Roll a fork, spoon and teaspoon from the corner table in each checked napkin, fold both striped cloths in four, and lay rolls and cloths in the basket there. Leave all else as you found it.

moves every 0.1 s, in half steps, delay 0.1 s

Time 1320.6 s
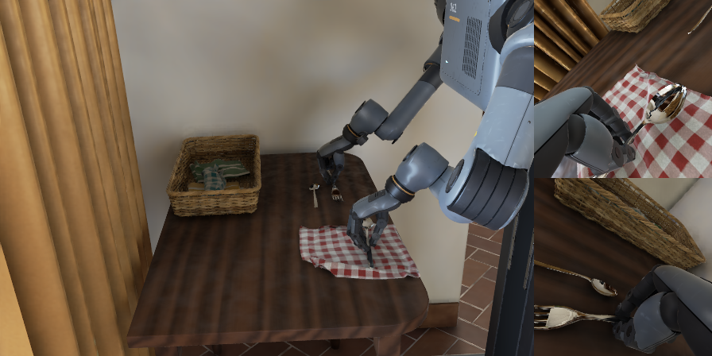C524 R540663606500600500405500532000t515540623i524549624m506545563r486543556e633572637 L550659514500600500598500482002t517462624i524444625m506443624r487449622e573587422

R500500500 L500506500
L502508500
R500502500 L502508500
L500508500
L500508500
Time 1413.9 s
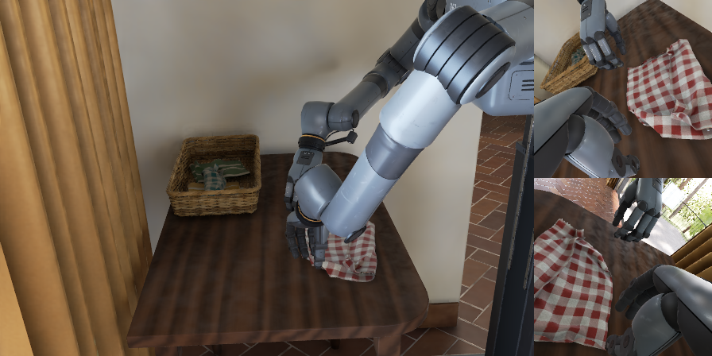C524 R519651540499600500463500407031t517523623i526571624m506571624r485571621e583585628 L516650485503600500528499404027t517475624i526431625m506431625r485431621e556538412

R494512499498470498500 L482500500500494504500
R496520500500478500500 L482500498
R498526500500484500500 L484502500500496502500
R500518500 L490500501
L496500500
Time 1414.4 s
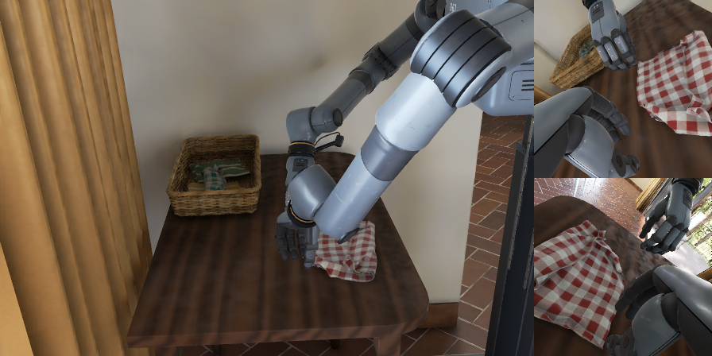C524 R518656539500600499484499401031t517523623i526571624m506571624r485571621e577583627 L512650484501600500533500405027t517475624i526431625m506431625r485431621e556540413

hold
hold
R504504500500498500500 L515500522506508501500t500499500i500501500m500501500r500501500
R506506501 L527502543514518502500
R508508503500496500500 L530502547518522502500r500501500
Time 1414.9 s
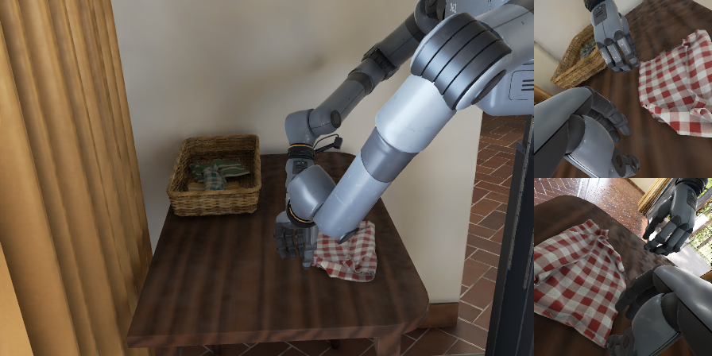C524 R518657539500600499485499401031t517523623i526571624m506571624r485571621e577584627 L512650487500600502530502405027t517475624i525431625m506432625r485431621e556541412

R508508503 L525502543520522502500
R506508503500496500500 L523504540520522502500
R504506504 L520506536520522502500
R504506502500498500500 L517508528518522502500
R504508502500496500500 L515510522518522502500
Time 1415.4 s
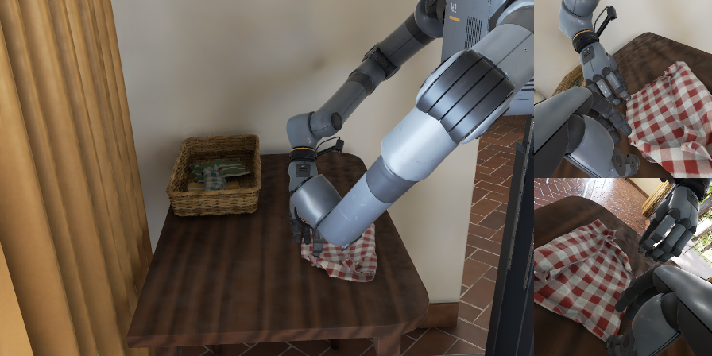C524 R520659540500600499488499401031t517523623i526571624m506571624r485571621e577583627 L519651499500598520509520402025t517474624i525432625m506432625r486432621e558552412

R504508502500496500500 L510510515518522502500
R502506500500496500500 L505512509518520502500
R502506500 L503520506514514500500
R500508500 L502528502508510499500
R500508500 L502528500
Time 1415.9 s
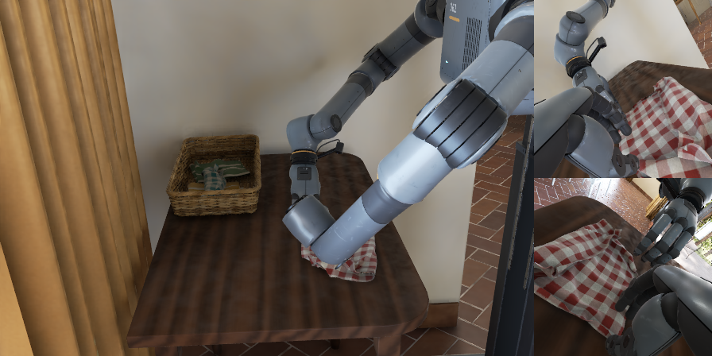C524 R521661540500600499491499400031t517523623i526571624m506571624r485571621e577584627 L521654503504593535491536407025t517474624i525432625m506432625r486432621e558561415

R500506500 L500524500
R500506500 L500518500
R500508500 L500514500
R502508500 L500508500500500502500
R502506500 L500504500
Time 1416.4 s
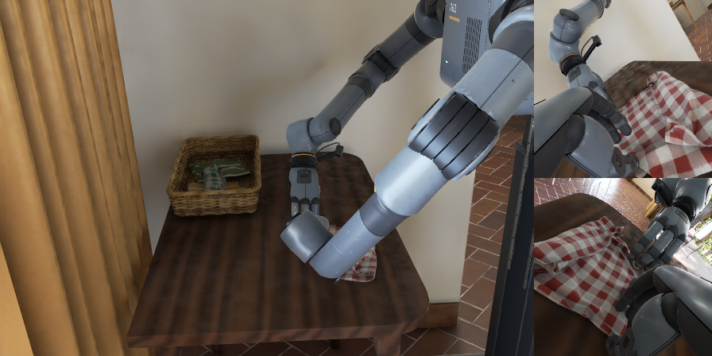C524 R521663540500600499491499400031t517523623i526571624m506571624r485571621e577585626 L522661503505593536489537408025t517474624i525432625m506432625r486432621e558566418

R500504500
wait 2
L500504500
R500502502 L498504498t499501500
L495504494
L493504493
